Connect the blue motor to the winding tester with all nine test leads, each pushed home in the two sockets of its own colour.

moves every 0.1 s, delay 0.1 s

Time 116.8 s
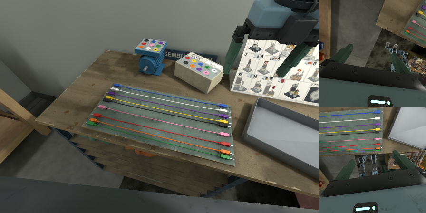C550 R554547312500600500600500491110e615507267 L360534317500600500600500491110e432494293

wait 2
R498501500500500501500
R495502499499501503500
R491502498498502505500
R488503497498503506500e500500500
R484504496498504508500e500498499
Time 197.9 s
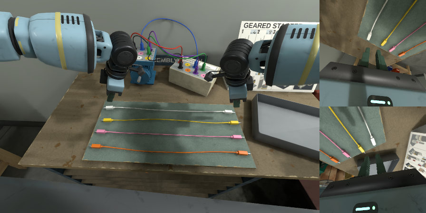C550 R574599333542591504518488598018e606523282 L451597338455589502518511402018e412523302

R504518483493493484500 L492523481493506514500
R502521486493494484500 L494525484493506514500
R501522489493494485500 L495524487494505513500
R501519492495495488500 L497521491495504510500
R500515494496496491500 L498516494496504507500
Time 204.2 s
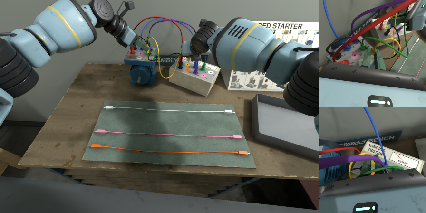C550 R536587400496571571600500505011e576539295 L487574393563571532545500411011e420540306

hold
hold
hold
hold
hold
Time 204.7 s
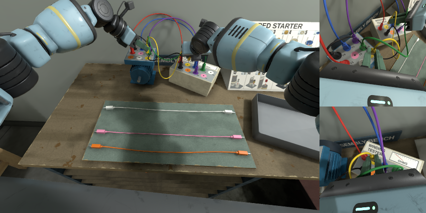C550 R536587400496571571600500505011e577539295 L487574393563571532545500411011e419540306

hold
hold
R499503500 L500504500
R498506500500501500500 L500507501
R498507500 L500508501500499500500
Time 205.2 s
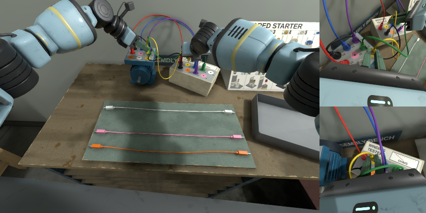C550 R536588400496571571600500505011e576540295 L487575393563571532545500411011e419540306

R499506500 L501506500
R500506500 L500505500
R500507500499500500500 L500504500
R500511500498500500500 L500503500
R500517500497500500500 L500503500
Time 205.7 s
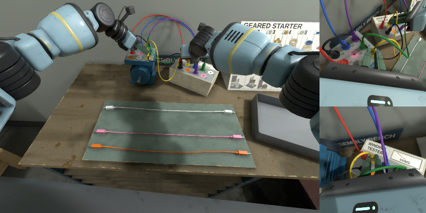C550 R535591400497571570600500504011e575541295 L487578394563571533546500411011e419542307

R500518500
R500521500497500500500 L500502501499500501500
R500523500496500500500
R500527500495500499500
R500528500
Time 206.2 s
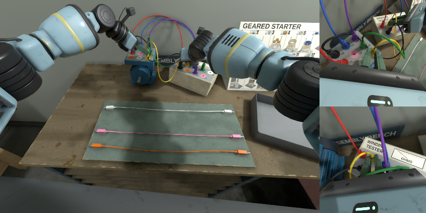C550 R535594401496571570600501505011e574544296 L487579395562571533547501411011e420542308

hold
hold
R500520500496500499500
R500513500497500500500 L500502501
R500506500498500500500
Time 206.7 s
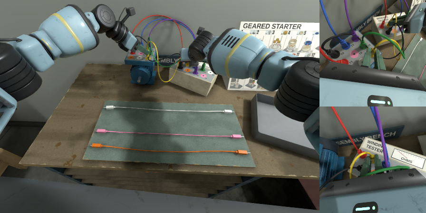C550 R535594401497571571600500504011e574544296 L487579394563571533546500411011e420542307

R499500500500500500510
R499499500500500500507
hold
hold
R500498499
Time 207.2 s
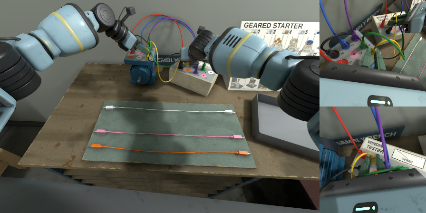C550 R535593400497571571600500504018e575543295 L487579393562571532546500411011e420542306

R500489495e506489499
R501479490e514481497
R500481479
R500490468
R501493461
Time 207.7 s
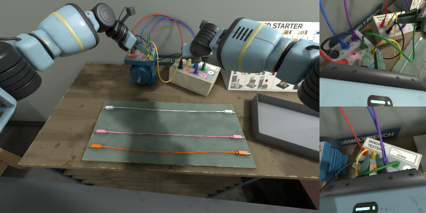C550 R535586393497571571600500504018e582537294 L487579394562572532546499411011e420542306

R501493458
R499494456502499500500e530488487
R494494455504498501500e527490487
R485496460509497501500e519498491
R475499468513495502500 L500500500
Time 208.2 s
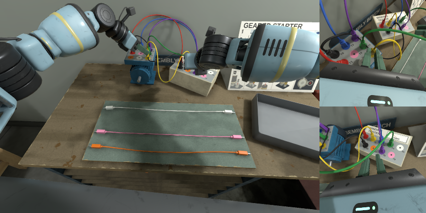C550 R534582370495567574600501506018e599531287 L487579394562571532546500411011e420542306

R467499476516493503500
R463498482517493503500
R457498489516493503500e481517510
R452498495516493502500e471516513
R452498504515494502500e467517513
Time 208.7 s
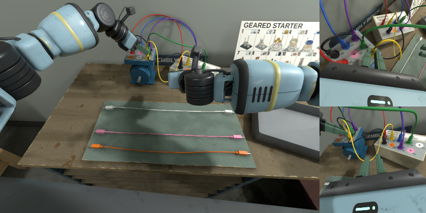C550 R514581359482542589598502519018e597538288 L487578394562572532546500411011e420542306

R456498511512495502500e466516511
R465498513509497501500e470512508
R474498512506498501500e477509505
R486499507503498501500e488505503
R496499503
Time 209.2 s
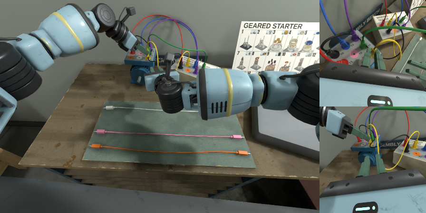C550 R494580365475525594597500525018e581546294 L487579394562571532546500411011e420542306

hold
hold
R500501500
hold
hold
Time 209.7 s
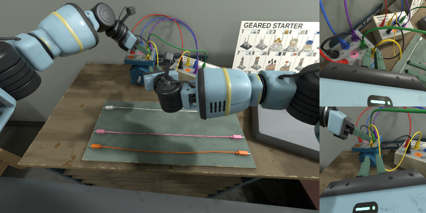C550 R494580365475524594597500526018e580545294 L487578394562572532546500411011e420542306

R500501500
hold
hold
hold
R496503510505501501500
R493506521510501502500
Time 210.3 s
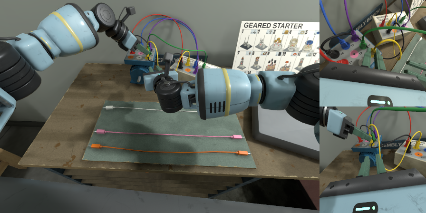C550 R494580365475523594597500526018e580546294 L487579394562571532546500411011e420542306

R491507525511500503500
R491505526510500503500e478516501
R491504525507501502500
R492502523505500501500
R494502522503500501500
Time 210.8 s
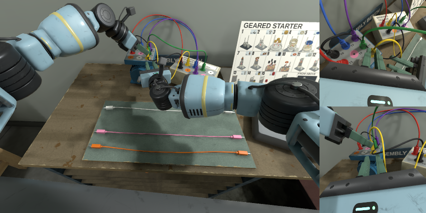C550 R489583379476506597597500524018e570555295 L487579394562571532546500411011e420542306

R495501520502500501500
R497500512501500500500
hold
R500500505500500500496
hold
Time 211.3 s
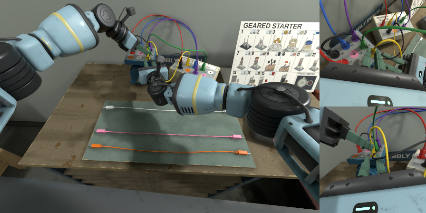C550 R487583385476504597597500524018e564558295 L487579394562571533546500411011e420542307

R500500504500500500496
hold
R500500503500500500497
hold
R500500502500500500497
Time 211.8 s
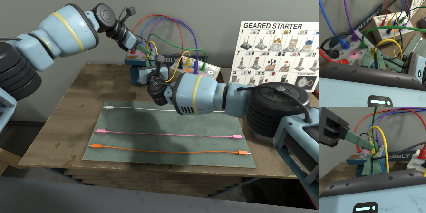C550 R487583386476504597597500524005e563558294 L487579394562571532546500411011e420542307

hold
hold
hold
R511497504500499500500e511494501
R523494506500498500506e522491501
R532494511501498500500e526493499
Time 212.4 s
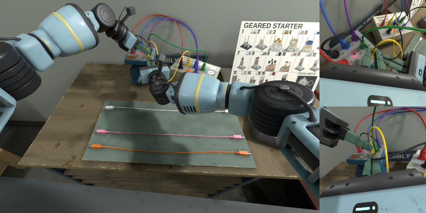C550 R489583386474504596596501526002e565557294 L487578394563571532546500411011e420542306

R527498512501496500500e521496498
R521500513
R516500513500499500500
R509500508
R504500503
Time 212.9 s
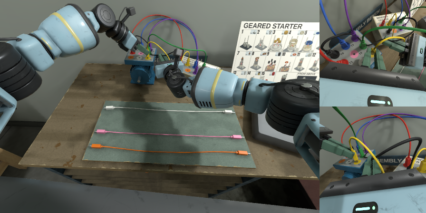C550 R502582393471503596596500529003e574555294 L487579394562571532546500411011e420542306

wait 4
R500499500
hold
R500499500
hold
hold
R501500500
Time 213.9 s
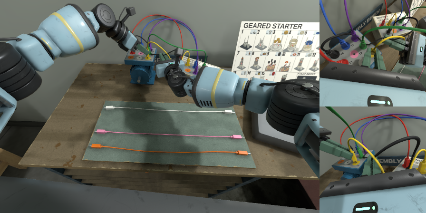C550 R502582393471503596596500529003e575555294 L487579394562571532546500411011e420542306

R503500500
R505500500
R506500500
R507499500
R508499500
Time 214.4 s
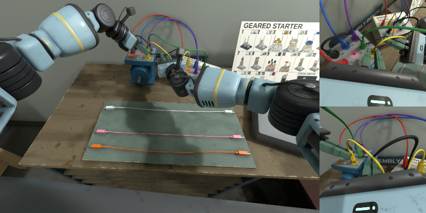C550 R504582393470503595596500530003e576555294 L487579394563571532546499411011e420542306

R508499499
R506500500
R505501501
R505501500
R506500500
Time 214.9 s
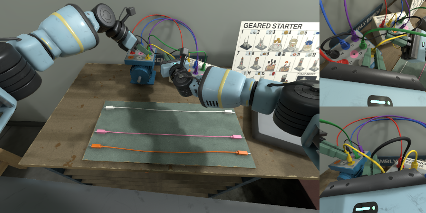C550 R508582394471503596596500529003e579555293 L487579394562571532546500411011e420542306

R506499500
R506500500e505496500
R506500500
R507500500
R508499500
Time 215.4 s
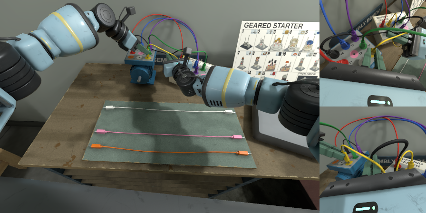C550 R510581393471503596596500529003e581554293 L487578393562571532546500411011e420542306

R507500499
R506500500
R506501500
R505500500
hold
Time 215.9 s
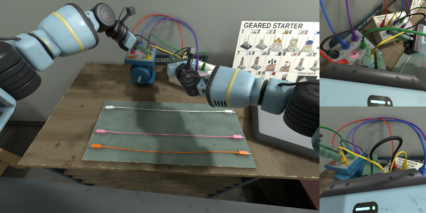C550 R514581394471503596596500529003e584554292 L487579394562571532546500411011e420542306

hold
hold
L500505500
L500510500499500501500
R500501500 L500515500498500502500
L500519500497501502500
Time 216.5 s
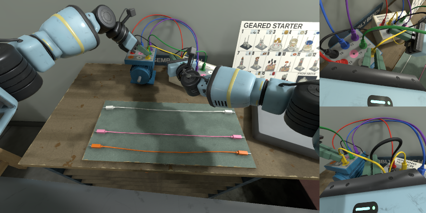C550 R514581394471503596596500529003e584554292 L487580394562572532546500411011e420542307

L500521500497501503500
L500524500496500504500
L500525500
hold
hold
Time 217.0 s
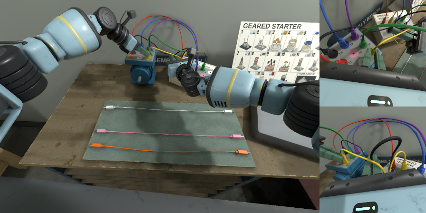C550 R514581394471503596596500529003e584555293 L487581395562571532546499411011e422544308

hold
L500518500497500503500e503500500
L500511500499500502500
L500505500500500501500
L500500500500500500510
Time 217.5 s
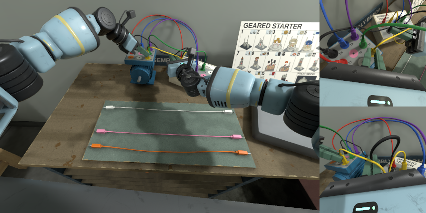C550 R514581394471503596596500529003e584554292 L487581394563571532546500411011e420543307

L500499500500500500507
L500496499
L495490497
L490485495500498501500
L489485493500495500500
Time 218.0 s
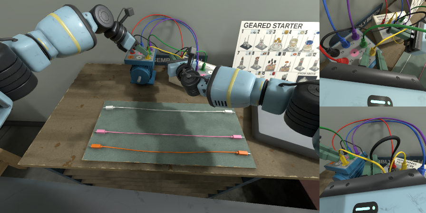C550 R514581394471503596596500529003e584554292 L485578393563571533546500411018e418542306

L490490494500492500500
L489495501500489500500
L490498509500489500500
L498500515499492500500
L507501520499495500500
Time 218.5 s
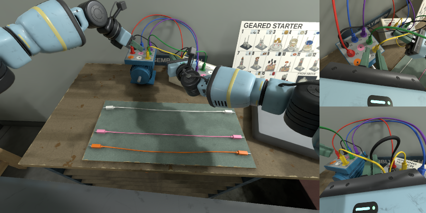C550 R514581394471503596596500529003e584554292 L480574394556571543561500421018e410537304

L515502519500498500500
L518503517
L517503514
L515503512
L509502507
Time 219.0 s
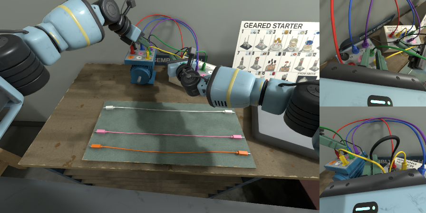C550 R514581394471503596596500529003e584554292 L487575403555571544563500422018e426539307

hold
hold
hold
L500501500500500500489
hold
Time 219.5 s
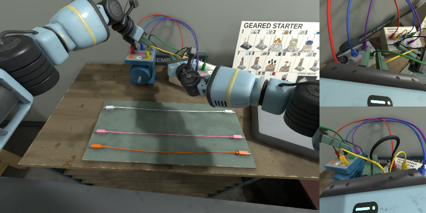C550 R514581394471503596596500529003e584554292 L489575404555571544563500422018e431539308

hold
hold
hold
hold
hold
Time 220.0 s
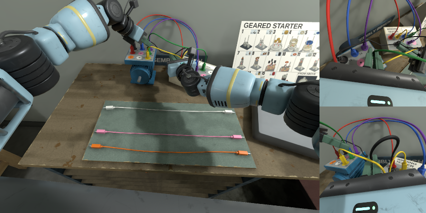C550 R514581394471503596596500529003e584554292 L489575404555571544563500422005e431539308

L500504500499500501500
L500508500498500502500
L501511500498500502500
L500517500497500502500
L500523500497500502500
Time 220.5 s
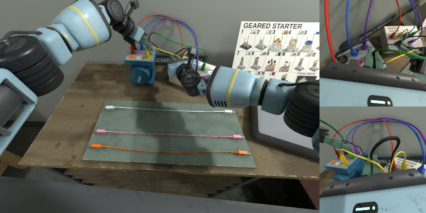C550 R514581394471503596596500529003e584554293 L489576405554572543563500422005e434540309

L500525500496500503500
L500526500
hold
hold
hold
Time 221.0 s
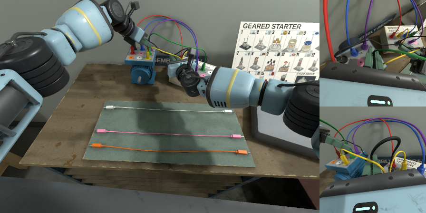C550 R514581394471503596596500529003e584555293 L489577406554572543563499423005e437540309

L500519500498500502500
L500512500499500501500
L500506500500500500500e491498500
L500501500501500500507
L500500500
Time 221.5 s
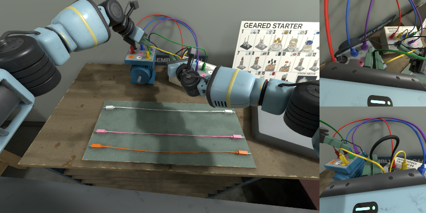C550 R514581394471503596596500529003e584554292 L489576404555571544563500423006e432539308

L500500500500500500500
hold
L499500499
L493497494
L487495490501498499500
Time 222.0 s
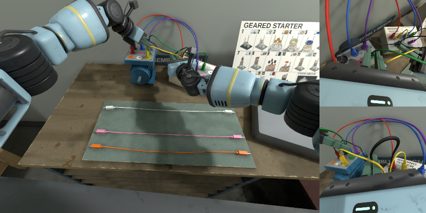C550 R514581394471503596596500529003e584554292 L489576404555571545563500423012e430539308

L485495491503495497500
L488497493504492496500
L490499498505490495500
L492501503505490495500
L496501509504491495500
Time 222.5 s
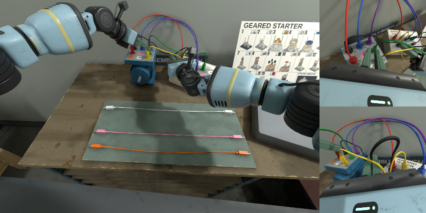C550 R514581394471503596596500529003e584554292 L482574401552564557573501432012e413537305

L501500514503493496500
L508501516502497498500
L513502517
L514503515
L513502513500499500500
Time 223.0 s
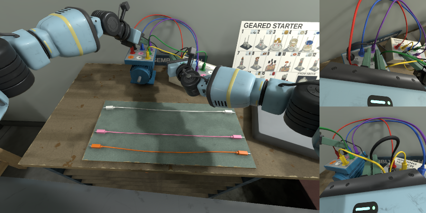C550 R514581394471503596596500529003e584554292 L485574408551559563578499438012e418539306

L511501513
L510502511
L506502507
hold
hold
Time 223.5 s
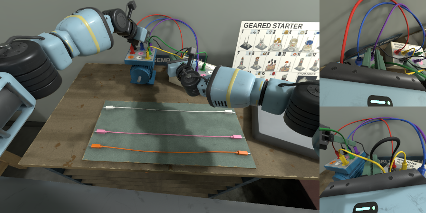C550 R514581394471503596596500529003e584554292 L489575414550559563579499438012e432542308

hold
hold
hold
L501501500500500500496
hold
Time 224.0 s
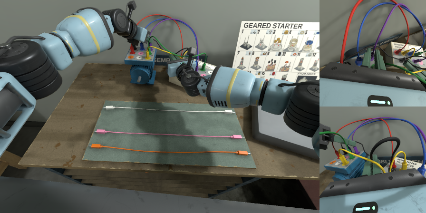C550 R514581394471503596596500529003e584554292 L489575414550559564579500438012e432542308

hold
L500500500
hold
L500502500
L500506500499500501500
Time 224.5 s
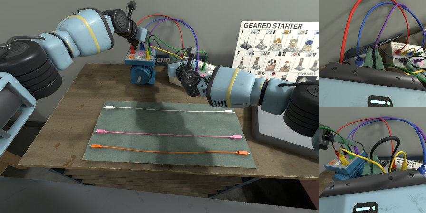C550 R514581394471503596596500529003e584554292 L490575414550559564579500438005e432542308

L500511500498500502500
L500516500497500502500
L500521500496500502500
L500524500495500502500
L500526500
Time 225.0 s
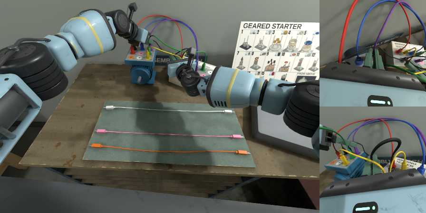C550 R514581394471503596596500529003e584555293 L490576415549560563579499439005e435543309

L499527500
hold
hold
R500501503499500500490 L499526499
L499520499496501503500
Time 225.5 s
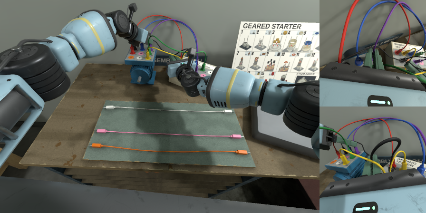C550 R514581394471503596596500529003e584555293 L490576415550559563579499439005e436543309

R501500504500500500515 L499512499498501502500e495498500
L499506499499500501500e492496500
L499501499500500501506e493496499
L500500499
R501500498 L499499498
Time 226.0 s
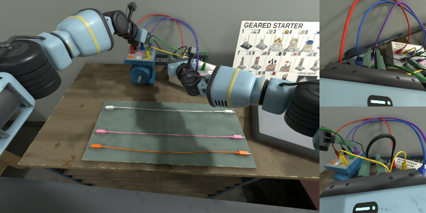C550 R514581394471503596596500529018e584554292 L490576414550558564579500438011e432541308

R504501488 L493495489
R508501476499499499500e521493494 L484491480
R511500467498499498500e527489492 L477491471499501501500
R512500462497499497500e529489490 L474494465498502503500
R513503458496499495500e531487488 L472497463498502504500
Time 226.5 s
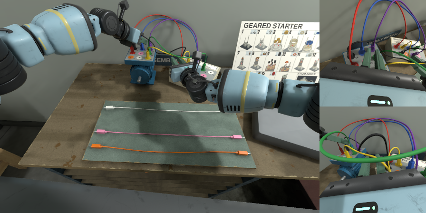C550 R517581383470506595595498530018e592551290 L482573404550560563578501438011e417536306

R514501457494498494500e530482487 L473497464497502505507
R515503460491497491500e527475487 L477501465496504508500
R516504466490496487500e522469488 L483504467495505511500
R516506472488495486500e516466489 L487508469494506513500
R515505476488495486500 L489508472493506513500
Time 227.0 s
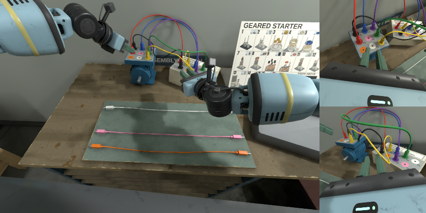C550 R526582361468525591592487536018e607540283 L470573385544570556574508433018e397528297

R515505477488496486500 L490508473494506512500
R515506478488496486500 L490509473494505512500
R515505479488496486500 L491509473494505513500
R515506479488496486500e502471490 L492509473494506513500e498489496
R515506478487496486500e504480490 L491509473494506512500e500493499
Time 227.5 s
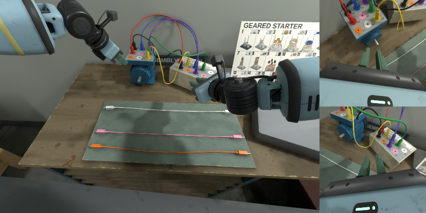C550 R534585349471552580583472548018e612522277 L464577370530585544563517424018e393523293

R515506477487496486500e505486490 L491509473494505512500e499492497
R515506478488496485500e504490492 L491509473494505512500e499491498
R515507478488495485500e504493493 L492509473494505513500e500491498
R515507478488495486500e505496494 L491510473494506513500e503493499
R514505478488496486500e502495496 L492508473494506513500
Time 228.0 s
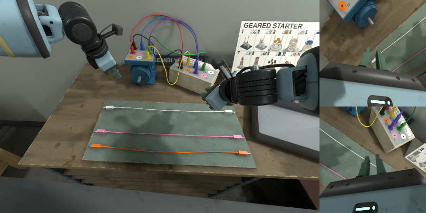C550 R542588336482575564570464562018e615514272 L459582355513594532550522416018e392519291

R515506478488496486500e502497497 L492510472494505512500
R515506478488496486500e499497499 L491510473494505512500
R515507478488496486500e496493500 L491509473494505513500
R514507478488495486500e492491502 L492510473494506513500
R515507479488496486500e496499503 L492510473494506513500
